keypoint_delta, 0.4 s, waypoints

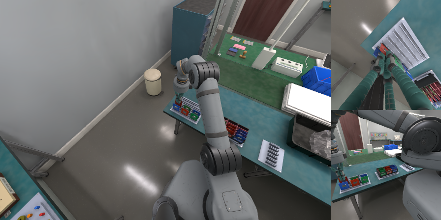R 98 725 544, 0 100 0, 56 0 83, 5. Base. Camera 1584, 0 84 54, 100 0 0

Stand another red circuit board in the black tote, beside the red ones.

R527424485504501504498501495
